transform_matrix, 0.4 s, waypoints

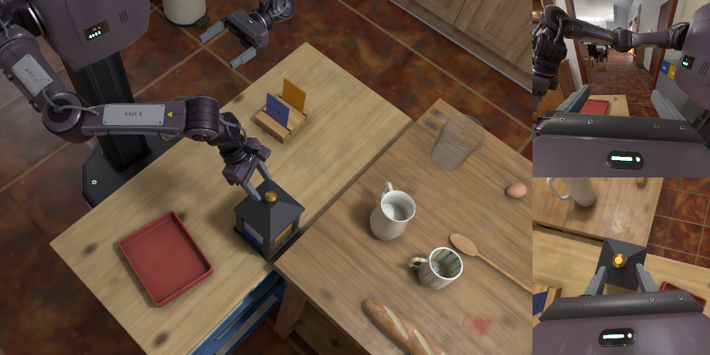R 680 57 269, 45 21 -87, 42 -91 0, 52. L 369 176 399, 3 -100 -7, -100 -3 -7, 110. Base. Camera 1083 -335 1353, -33 34 -88, 65 76 5
right matrix: 0.790 0.422 0.446 0.680 0.366 -0.907 0.208 0.057 0.492 -0.001 -0.870 0.269; gripper: 0.052
left matrix: -0.063 -0.997 0.033 0.369 -0.071 -0.028 -0.997 0.176 0.995 -0.065 -0.069 0.399; gripper: 0.110
base: 0.000 0.000 0.000

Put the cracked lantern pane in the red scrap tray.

right matrix: 0.791 0.422 0.444 0.693 0.367 -0.907 0.207 0.069 0.490 -0.001 -0.872 0.238; gripper: 0.048
left matrix: -0.064 -0.997 0.033 0.370 -0.072 -0.028 -0.997 0.176 0.995 -0.066 -0.070 0.399
